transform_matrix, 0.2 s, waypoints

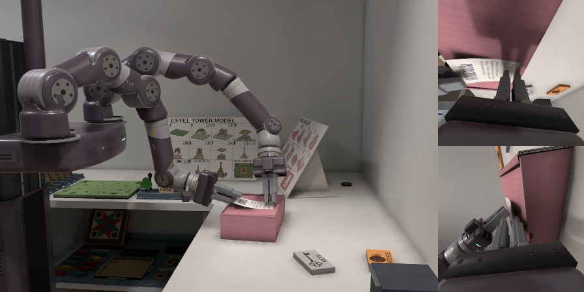R 470 120 854, 95 -12 -28, -27 4 -96, 13. L 569 114 851, 1 -45 -89, 99 -13 8, 10. Base. Camera 556 -1229 1208, -10 98 -15, 100 10 -2
right matrix: -0.132 -0.274 0.953 0.470 -0.991 0.043 -0.125 0.120 -0.007 -0.961 -0.277 0.854; gripper: 0.013
left matrix: 0.153 0.988 0.009 0.569 0.884 -0.133 -0.448 0.114 -0.442 0.077 -0.894 0.851; gripper: 0.010
base: 0.000 0.000 0.000

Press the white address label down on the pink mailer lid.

right matrix: -0.122 -0.281 0.952 0.465 -0.992 0.040 -0.116 0.120 -0.005 -0.959 -0.284 0.854
left matrix: 0.153 0.988 0.010 0.569 0.884 -0.133 -0.448 0.113 -0.441 0.078 -0.894 0.847
